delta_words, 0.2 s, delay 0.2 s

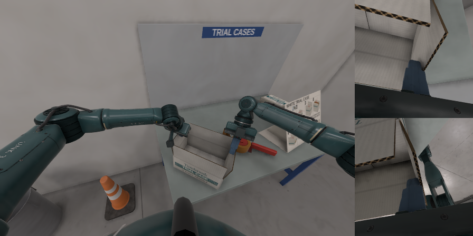R 239 431 317, -23 88 -42, 88 0 -48, 0. L 19 433 421, 22 88 41, -88 0 48, 0. Base. Camera 612, 0 62 79, 100 0 0

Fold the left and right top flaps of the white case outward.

R right 44 down 23 near 25 tipaway 0 L left 45 down 24 away 24 tipaway 0 open 1 B500500500
